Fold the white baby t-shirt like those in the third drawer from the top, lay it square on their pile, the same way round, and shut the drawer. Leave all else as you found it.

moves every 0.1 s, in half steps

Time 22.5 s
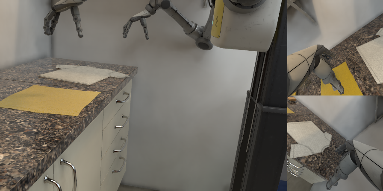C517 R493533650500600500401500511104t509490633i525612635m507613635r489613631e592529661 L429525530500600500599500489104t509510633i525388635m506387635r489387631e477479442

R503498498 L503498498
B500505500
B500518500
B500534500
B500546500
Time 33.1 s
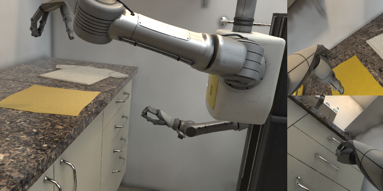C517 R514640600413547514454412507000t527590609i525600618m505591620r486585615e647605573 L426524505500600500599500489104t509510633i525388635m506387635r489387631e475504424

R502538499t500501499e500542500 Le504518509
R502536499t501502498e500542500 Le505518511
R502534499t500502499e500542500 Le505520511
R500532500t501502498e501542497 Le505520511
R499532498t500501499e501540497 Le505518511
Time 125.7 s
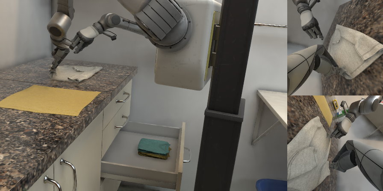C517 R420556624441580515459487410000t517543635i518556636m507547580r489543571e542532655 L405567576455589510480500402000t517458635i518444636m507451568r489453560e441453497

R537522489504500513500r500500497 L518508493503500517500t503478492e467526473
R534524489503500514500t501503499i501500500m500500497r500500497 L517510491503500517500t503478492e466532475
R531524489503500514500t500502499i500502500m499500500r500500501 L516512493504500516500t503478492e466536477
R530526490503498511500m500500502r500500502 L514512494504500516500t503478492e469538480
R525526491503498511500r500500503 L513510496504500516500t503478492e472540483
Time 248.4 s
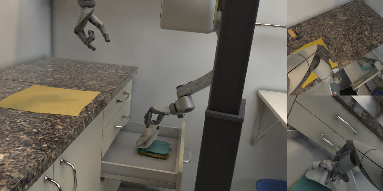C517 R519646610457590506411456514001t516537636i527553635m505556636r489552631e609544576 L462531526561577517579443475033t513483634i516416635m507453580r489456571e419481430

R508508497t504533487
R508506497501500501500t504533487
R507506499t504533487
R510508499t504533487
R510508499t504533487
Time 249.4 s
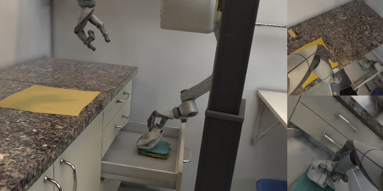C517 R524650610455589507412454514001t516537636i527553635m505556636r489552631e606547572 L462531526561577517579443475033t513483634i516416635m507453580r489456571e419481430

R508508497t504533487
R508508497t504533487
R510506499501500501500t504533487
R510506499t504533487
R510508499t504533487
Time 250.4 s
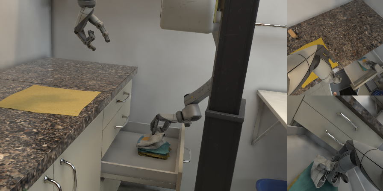C517 R528655609454589507412454514001t516537636i527553635m505556636r489552631e602549570 L462531526561577517579443475033t513483634i516416635m507453580r489456571e419481430

R508506500500500503500t504533487
R507508499t504533487
R508508497t504533487
R510508499t504533487
R510506499t504533487
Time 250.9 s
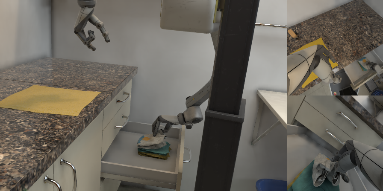C517 R530657609453588507413453514001t516537636i527553635m505556636r489552631e600550570 L462531526561577518579443475033t513483634i516416635m507453580r489456571e419481430

R508508497t504533487
R508508497t504533487
R508508497t504533487
R508506497t504533487
R510508499501500501500t504533487
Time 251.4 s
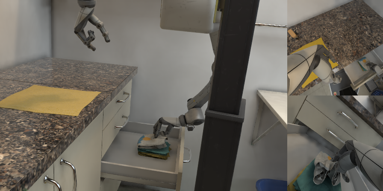C517 R532659609453588507413452514001t516537636i527553635m505556636r489552631e598551571 L462531526561577518579443475033t513483634i516416635m507453580r489456571e419481430

R510508499t504533487
R508508500t504533487
R508508500t504533487
R507506499499500501500t504533487
R510508499t504533487
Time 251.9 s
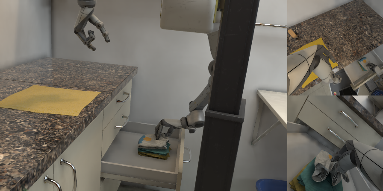C517 R534662608452587507414451514001t516537636i527553635m505556636r489552631e595552572 L462531526561577518579443475033t513483634i516416635m507453580r489456571e419481430

R510508499t504533487
R508508497t504533487
R506506497501500501500t504533487
R504504499t504533487
R504502499t504533487
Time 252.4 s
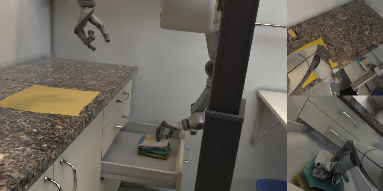C517 R536664608451587508414450514001t516537636i527553635m505556636r489552631e592553574 L462531526561577518579443475033t513483634i516416635m507453580r489456571e419481430

Rt504533487
Rt504533487
Rt504533487
Rt504533487
Rt504533487
Rt504533487
Rt504531488i495487495m501491496r500501500
Rt501513496i498504501m502507500r500514503
Rt496483500i500527503m501530501r500533503
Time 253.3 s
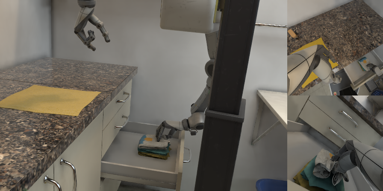C517 R536664608451587508414451514004t517539635i527557637m507561637r488559633e592553574 L462531526561577517579443475033t513483634i516416635m507453580r489456571e419481430

Rt495468498i500544500m500535500r500543500
Rt494461498i498540497m499534498
Rt496477498i497521497m500518498r500516497
Rt499492499i498507498r500506498
Ri499501500
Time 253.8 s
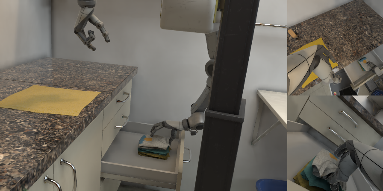C517 R536664608451587508414451514079t511503634i525599635m507599636r488598631e592553574 L462531526561577517579443475033t513483634i516416635m507453580r489456571e419481430

hold
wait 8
R503494500
R503492500
R504492499
R504492499
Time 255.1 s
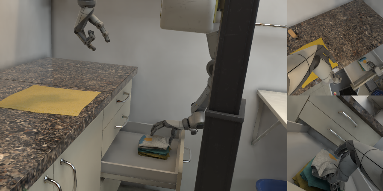C517 R536663608451587508414451514079t511503634i524599635m507599636r488599631e594552573 L462531526561577517579443475033t513483634i516416635m507453580r489456571e419481430

R504492499
R504494499
R504494499
R506494497
R506494497
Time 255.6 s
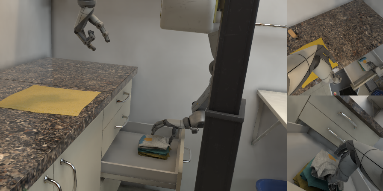C517 R537661608451587508414451514079t511503634i524599635m507599636r488599631e596551572 L462531526561577517579443475033t513483634i516416635m507453580r489456571e419481430

R506496500
R506496500499500499500
R506494500
R507494499501500499500
R508496497
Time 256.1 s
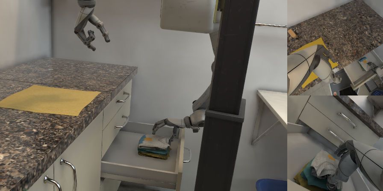C517 R539660608452588507414452514079t511503634i524599635m507599636r488599631e598551571 L462531526561577517579443475033t513483634i516416635m507453580r489456571e419481430

R508496497
R507496499499500499500
R507498499
R507498499
R508498497501498499500
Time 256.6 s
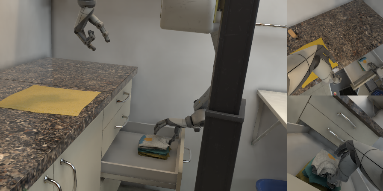C517 R541660608453588507413453514079t511503634i524599635m507599636r488599631e600550570 L462531526561577517579443475033t513483634i516416635m507453580r489456571e419481430

R507496499
R506498497
R504498499
R504496499e508496503
R504492499e513492501
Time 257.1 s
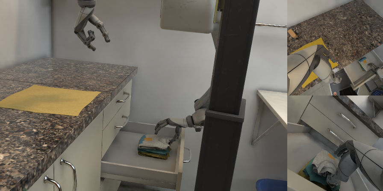C517 R542659608454588507413453513079t511503634i524599635m507599636r488599631e602549570 L462531526561577517579443475033t513483634i516416635m507453580r489456571e419481430

R504488499
R504488499
R504488499499500499500
R504488499
R506488500
